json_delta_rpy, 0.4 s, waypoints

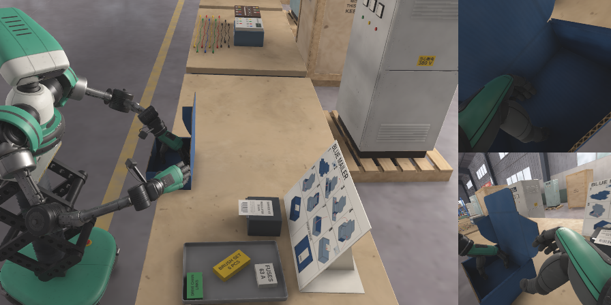R 578 -219 153, -11 84 -53, 89 33 33, 65, tips 15 7 125, 21 87 126, 4 87 125, -13 87 122, -28 90 109. L 558 18 18, -2 1 -100, -97 23 2, 68, tips 15 -6 125, 21 -89 125, 4 -88 125, -12 -89 121, -27 -91 109. Base. Camera 744 -1351 1012, 2 83 -56, 100 0 4

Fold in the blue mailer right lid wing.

{"right": {"position": {"x": 40.3, "y": 2.9, "z": 11.8}, "rotation": {"roll": 12.1, "pitch": 21.3, "yaw": -6.3}, "grip": 0.80, "thumb": {"thumb_x": 0.0, "thumb_y": -6.2, "thumb_z": 0.0}, "index": {"index_x": 0.0, "index_y": 6.0, "index_z": 0.0}, "middle": {"middle_x": 0.0, "middle_y": 6.3, "middle_z": 0.0}, "ring": {"ring_x": 0.0, "ring_y": 6.5, "ring_z": 0.0}, "little": {"little_x": 0.1, "little_y": 5.1, "little_z": -2.2}}, "left": {"position": {"x": -1.3, "y": 2.3, "z": -16.4}, "rotation": {"roll": 0.4, "pitch": 2.9, "yaw": 0.2}, "grip": 0.75, "thumb": {"thumb_x": 0.1, "thumb_y": 0.1, "thumb_z": 0.0}, "index": {"index_x": 0.0, "index_y": -1.0, "index_z": -0.1}, "middle": {"middle_x": -0.4, "middle_y": -6.5, "middle_z": 3.0}, "ring": {"ring_x": 0.0, "ring_y": 0.2, "ring_z": 0.0}, "little": {"little_x": 0.0, "little_y": 0.1, "little_z": 0.3}}}
